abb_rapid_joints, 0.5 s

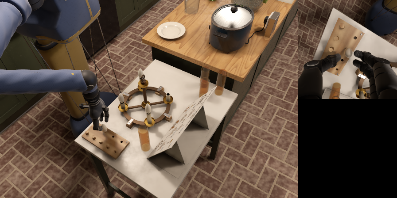R joints 93 70 -121 124 -65 -15 33, 515 -437 107, 0 0 -100, -30 96 0, 36, tips 0 -30 177, 15 28 178, -15 28 178. Torso joints 848. Base. Camera 1180 -1000 1255, -34 54 -77, 88 46 -7
MoveAbsJ [93.2,70.2,-121.4,124.5,-65.3,-15.1,33.5], vmax, fine, tool0;
g_MoveTo 35.6;
Set_thumb [0.0,-30.0,177.1];
Set_index [15.2,28.4,177.7];
Set_middle [-15.2,27.7,178.4];
Set_torso [848.0];
Set_base [0.0,0.0,0.0];

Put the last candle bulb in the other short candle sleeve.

MoveAbsJ [91.3,68.4,-124.9,122.0,-60.0,-17.2,31.7], vmax, fine, tool0;
g_MoveTo 35.5;
Set_thumb [0.0,-29.9,177.2];
Set_index [15.2,29.1,177.6];
Set_middle [-15.2,27.6,178.4];
Set_torso [841.1];
